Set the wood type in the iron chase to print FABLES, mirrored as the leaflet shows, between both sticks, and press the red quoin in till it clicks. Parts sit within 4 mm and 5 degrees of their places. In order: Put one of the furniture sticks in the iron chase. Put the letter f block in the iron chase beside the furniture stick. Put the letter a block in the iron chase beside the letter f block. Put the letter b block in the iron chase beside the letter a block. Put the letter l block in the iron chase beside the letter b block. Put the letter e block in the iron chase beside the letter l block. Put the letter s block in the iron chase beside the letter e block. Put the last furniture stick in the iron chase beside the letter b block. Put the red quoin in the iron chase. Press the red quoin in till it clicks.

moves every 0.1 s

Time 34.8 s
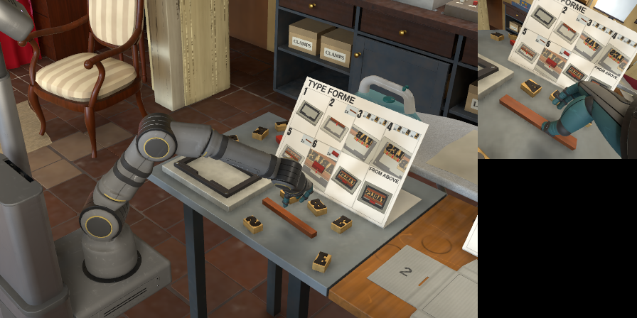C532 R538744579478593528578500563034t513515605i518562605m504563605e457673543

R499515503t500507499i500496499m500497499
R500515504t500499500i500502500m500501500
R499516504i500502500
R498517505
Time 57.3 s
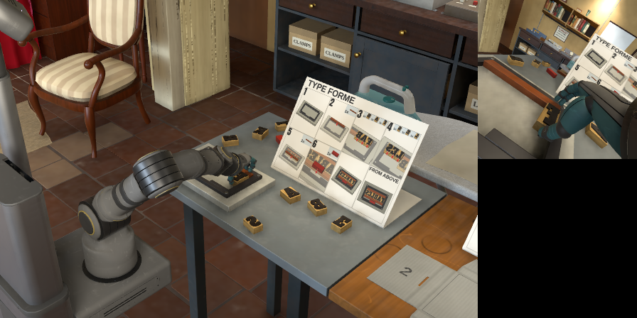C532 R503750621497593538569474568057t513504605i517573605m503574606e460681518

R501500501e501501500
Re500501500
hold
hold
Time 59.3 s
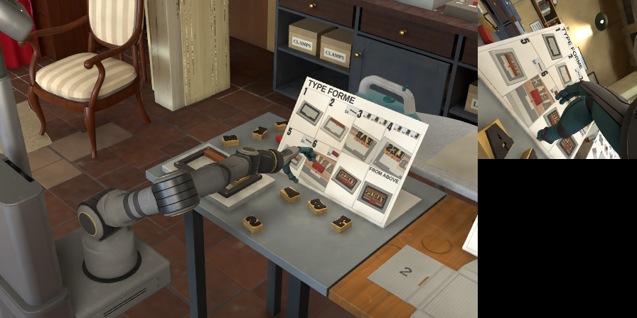C532 R549736609560577521555441560063t512501605i517577605m503577606e470694516

R527472513501486470500
R516471518500481472500
R504474521498476476500
R495480522496473480500
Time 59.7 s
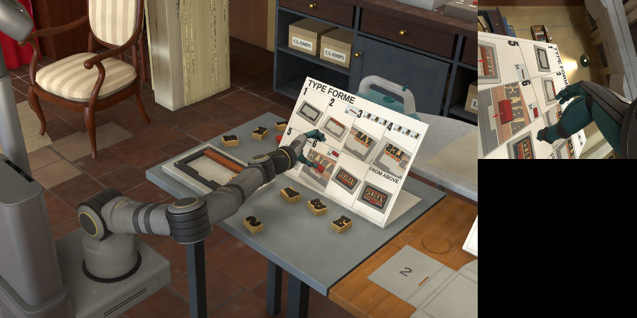C532 R557725615577553536518428567063t512501605i517577605m503577606e476710513

R487489521492471485500
R481498518489470489500
R477506514485470493500
R475513508482471497500e503500506
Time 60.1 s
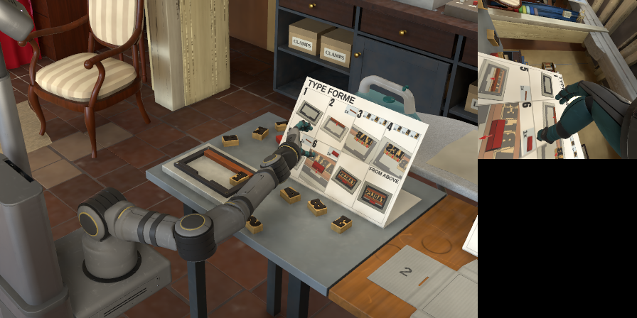C532 R551723622568548556481438576063t512501605i517577605m503577606e478721513

R475518501478474500500
R476522494475477502500
R479524486472481504500
R482525480470484506500
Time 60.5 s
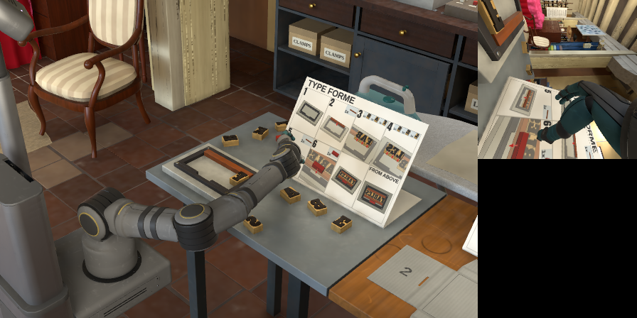C532 R542731621550565557458461582063t512501605i517577605m503577606e478714516

R486525473469488507500
R490524469469491507500
R493522470472494505500
R496519474477496504500
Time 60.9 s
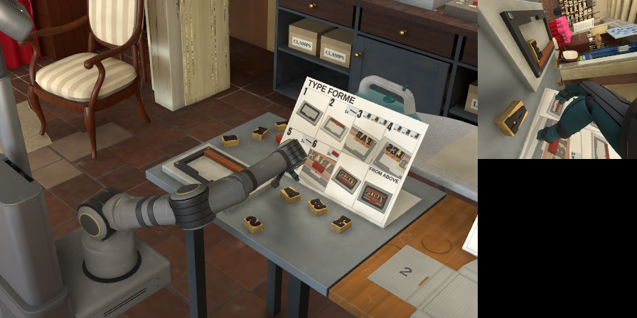C532 R537741610538586534449489585063t512501605i517577605m503577606e477703520

R498515483485498503500
R499511490491500502500
R500506496
hold
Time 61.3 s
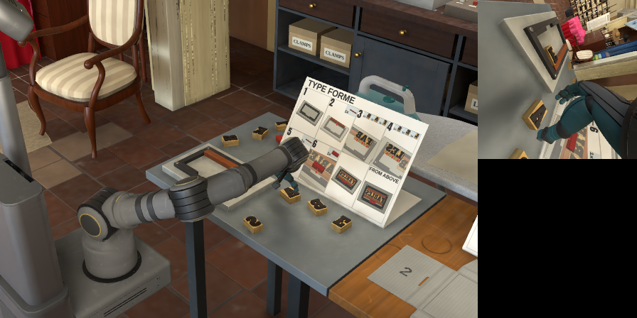C532 R536746604535591522448500585063t512501605i517577605m503577606e477701522

hold
hold
R499505502
R499511504500499500500
R501519507
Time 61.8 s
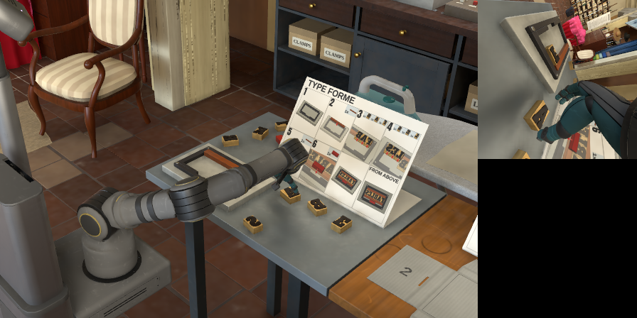C532 R536748605535591522447500585063t512501605i517577605m503577606e477701523

R503523508
R505524507
R505521506
R504516504
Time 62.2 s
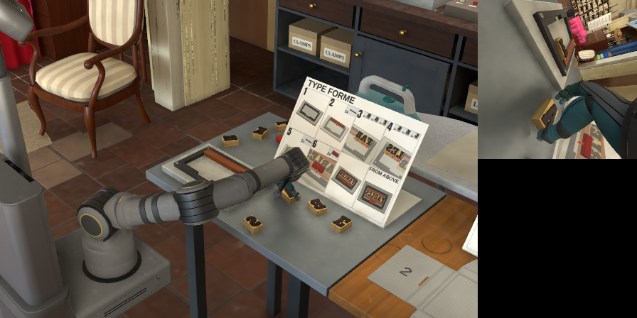C532 R538756607535591522447500585063t512501605i517577605m503577606e479705525

R502510502
R501504501
hold
hold
Rt500503500i500497500m500498500
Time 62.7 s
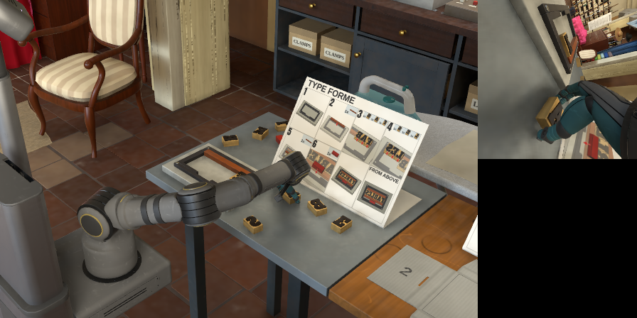C532 R538759608535591522447500585063t512501605i517577605m503577606e480706525

Rt500505500i500495500m500496500
Ri500495500m500495500
Rt500505500i500495500m500495500
Rt500504500i500495500m500495500
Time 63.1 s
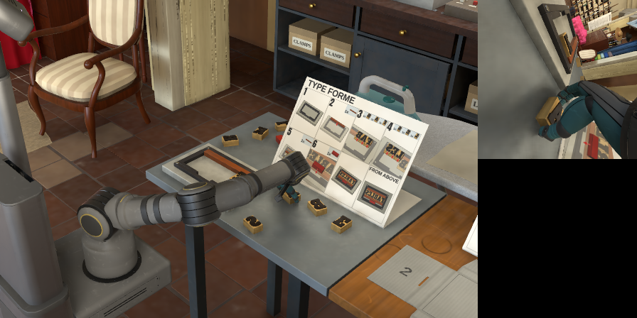C532 R538759608535591522447500585052t513507605i517571605m503572606e480706525

Rt500504500i500495500m500495500
Rt500504500i500495500m500495499
Rt500499500i501500500m500494499
Rt500503500i500499500m500499500
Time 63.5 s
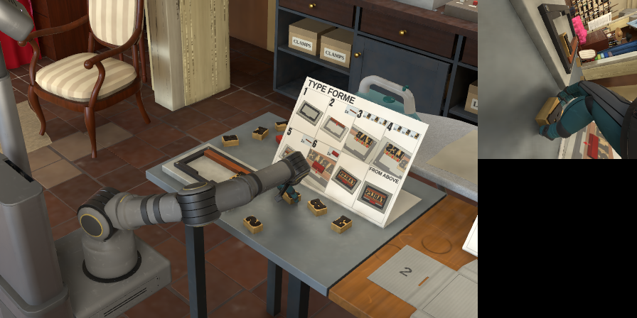C532 R538759608535591522447500585048t513507605i518568605m503567605e480706525

Rt500509500i500495500m500499500
Rt501516498i500492499m500497499
Ri500492499m500496499
Rt501515498i500490499m500494499
R500495500
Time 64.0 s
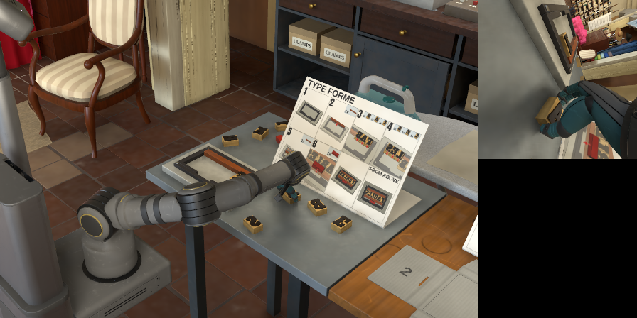C532 R538759608535591522447500585045t513510604i518568605m503568605e480706525

R499489501500501500500
R496479502500504501500
R490471504500508502500
R482465508500515503500
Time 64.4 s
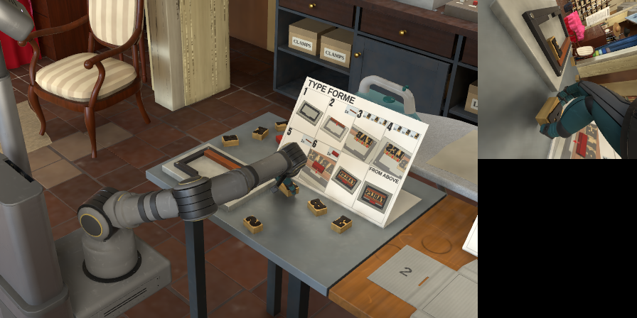C532 R536751609535591520453499588045t513510604i518568605m503568605e478702525

R474464511499521504500
R467470514499527505500
R462478515499530505500
R460488517499532504500
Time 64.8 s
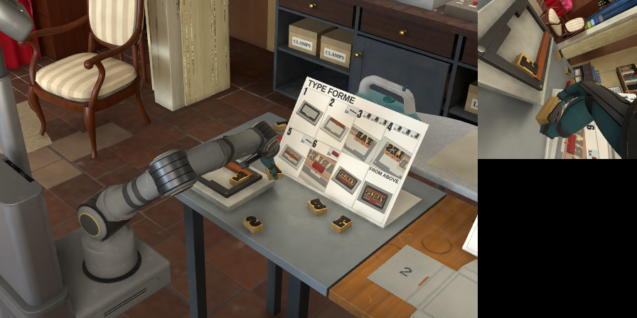C532 R524740613535594506485499599045t513510604i518568605m503568605e467685525

R459495517499533503500
R459500517498534502500
R459502516498534501500
R461502516498533499500
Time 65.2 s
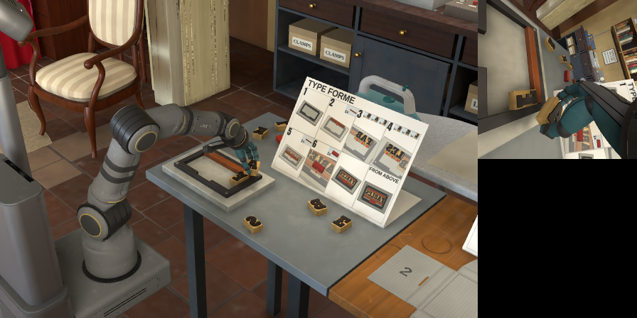C532 R509741619532594490527501596045t513510604i518567605m503568605e446667540

R462500515498532497500
R464500515498530496500
R466503514499529495500
R473507512499525495500
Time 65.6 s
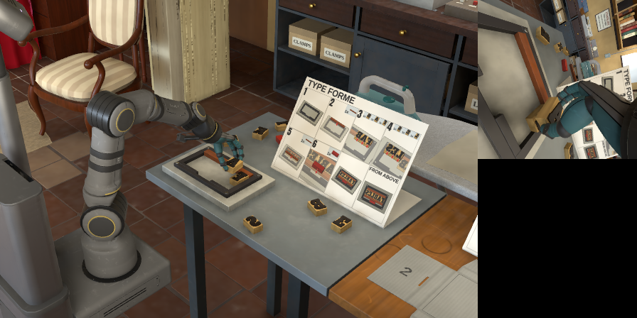C532 R495742624530592475560502580045t513510604i518567605m503568605e431663552

R480510510499519496500
R488511506500512497500
R494510503
R498507501
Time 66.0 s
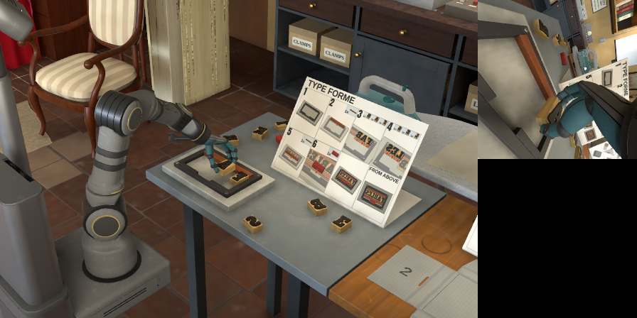C532 R491746626530591471571499570045t513510604i518567605m503568605e435664555

hold
hold
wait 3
R501500499
R502500499
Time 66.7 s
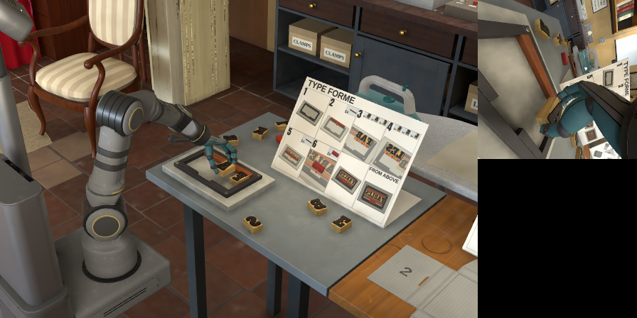C532 R491746626529591471571499570045t513510604i518567605m503568605e435664555

hold
hold
hold
R500503500498500500500
R499507500
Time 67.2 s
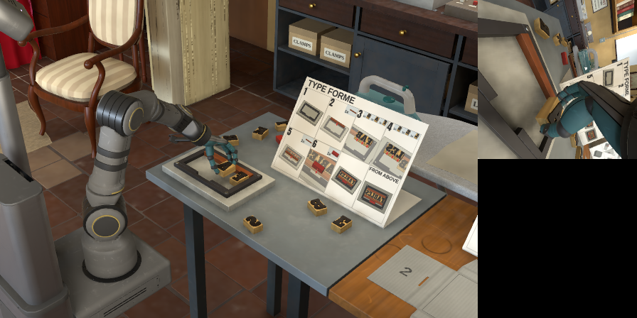C532 R491746625529591471571500570045t513510604i518567605m503568605e436664555

R499512500498500501500
R500514499
R501514498
R502511498
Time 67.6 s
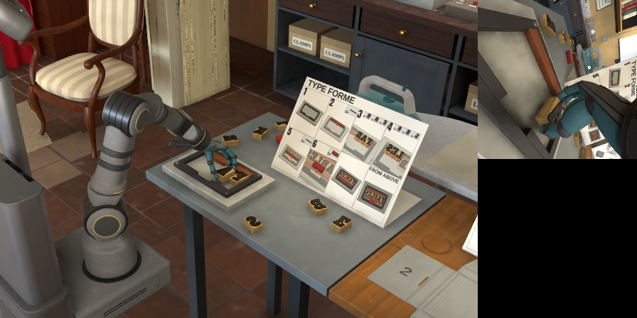C532 R491751625529591469571502570045t513510604i518567605m503568605e439665556

R503507498
R503504498
hold
hold
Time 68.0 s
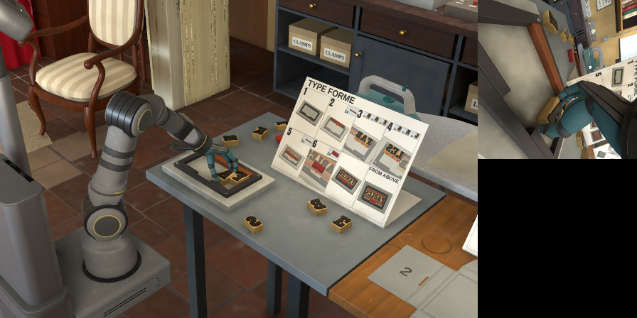C532 R492753625529591469571501570045t513510604i518567605m503568605e440666557

R501500499
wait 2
R501500500500500501500t500507500i499495500m500497500
R501499500501500502500t500499500i500499500m500499500
R501499499502500503500i500501500m500501500
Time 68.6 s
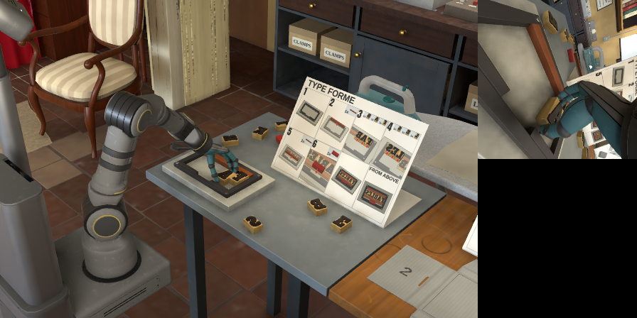C532 R492753625527591470571502570047t513508605i518568606m503568606e440666556

R501498499503500502500t500499500i500502500m500502500
R501498498506500499500t500499500i500503500m500503500
R501496498510500496500t500497500i500503500m500503500
R500495496514500493500t500496500i500504500m500504500
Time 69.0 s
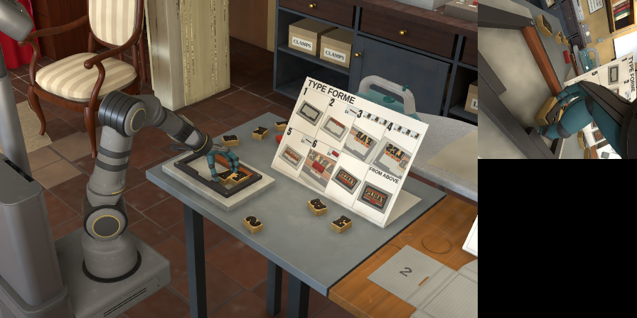C532 R492752624529593478571494570052t513507605i518571606m503571606e437665555

R500494496515500492500
R501495497514500493500t500497500
R503496500512500494500t500496500
R506498505508500497500
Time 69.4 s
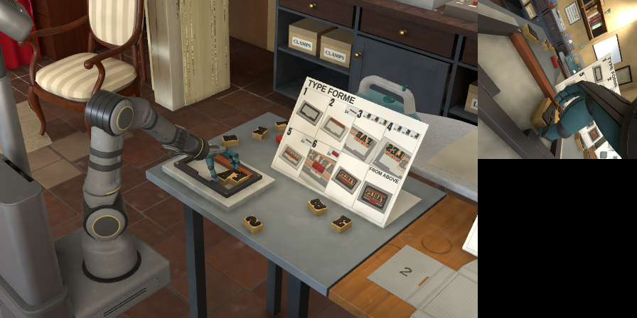C532 R493750624538592494570476568057t513504605i518574606m503574606e430663553

R509499508
R511500510t500501500
R510500509
R507500506
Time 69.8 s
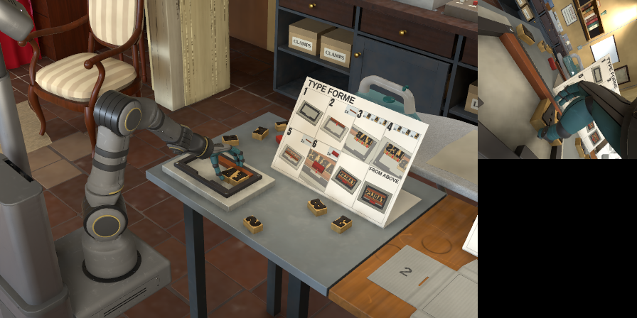C532 R496750627538593495570475567058t513504605i518574606m503574606e434664554

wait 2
Rt500501500
hold
R500499499t500498500i500503500m500503500
R499496498
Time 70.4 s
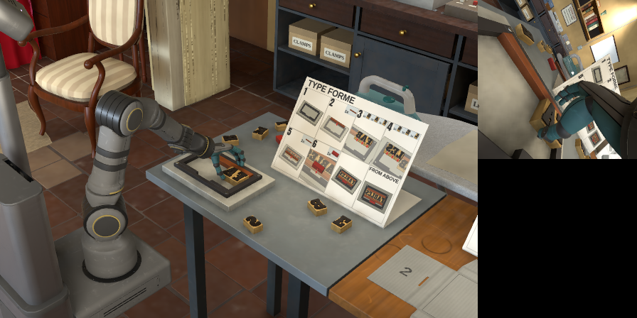C532 R496750628538592496570475567060t513503605i518575606m503575606e435664554

R498493497t500498500
R498490498
R501488499501501500500
R509485500503504499500
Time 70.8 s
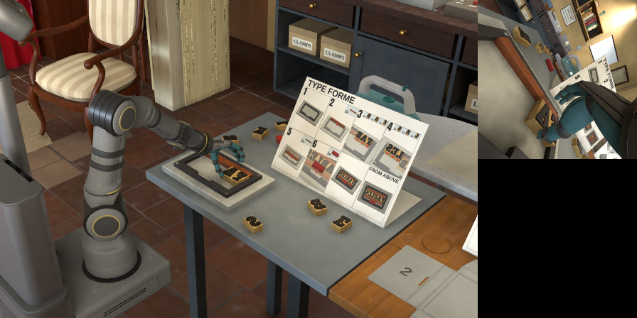C532 R496746627538592496570474567062t513502605i518577606m503577606e432663553

R518483500506509499500
R531484499509516499500
R541487498513521499500
R549492497515526499500
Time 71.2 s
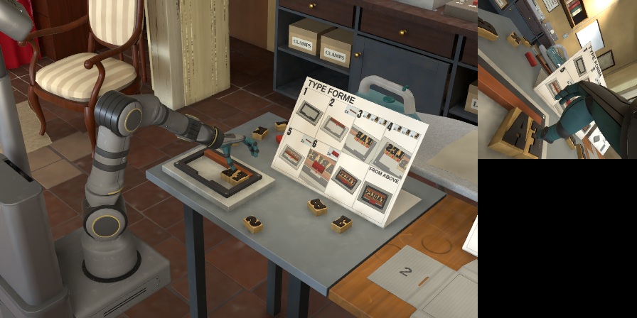C532 R507741627538592500581466547062t513502605i518577606m503577606e435664554

R553495495517528499500
R553497491517529499500
R552498487517529499500
R548499483517530500500
